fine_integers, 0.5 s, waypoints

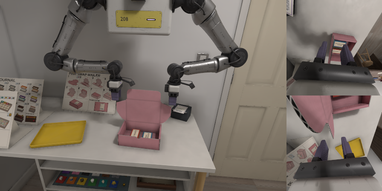R 36 -128 1025, 1 0 -100, 100 -8 1, 40. L 60 194 1025, 1 0 -100, 100 -8 1, 40. Base. Camera 913 77 1401, -92 -5 -38, -7 100 3
3563,-12812,102478,23022,21322,82,3976,6046,19415,102462,23005,21271,105,4044,0,0,0

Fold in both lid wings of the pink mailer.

3501,-12814,98635,23019,21323,76,1976,6194,19243,98504,23006,21270,103,2044,-2,-11,-1
